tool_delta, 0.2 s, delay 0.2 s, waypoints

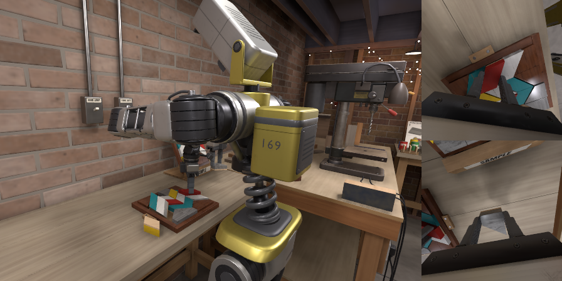R 41 327 1050, 0 100 0, 62 0 79, 49. L -68 384 853, 0 100 0, 23 0 -97, 33. Base. Camera 439, 1 20 98, 100 -4 0

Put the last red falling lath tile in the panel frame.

R500500500500500500496 L500499510500500500510 B500500500
